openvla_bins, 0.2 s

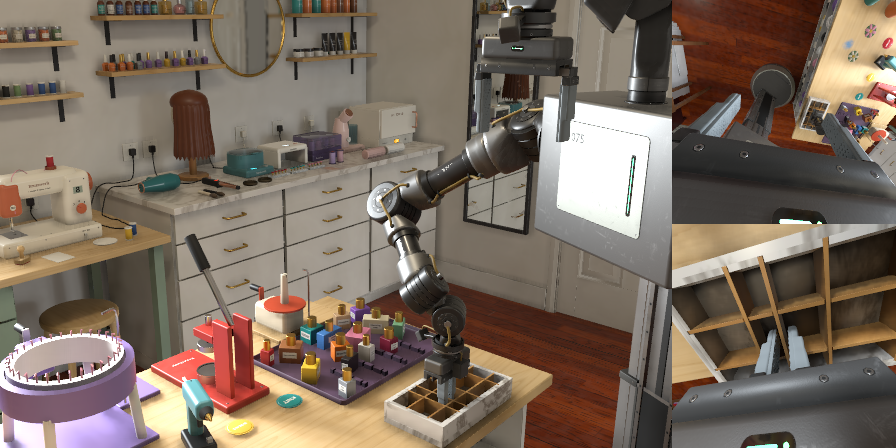R 244 396 1615, 1 96 28, 68 -22 70, 13. L 253 -131 992, 1 96 28, -74 -18 65, 110. Base. Camera 881, -1 -96 -28

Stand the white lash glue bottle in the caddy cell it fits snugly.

128 119 125 128 128 128 31 128 128 128 128 128 128 255 128 128 128
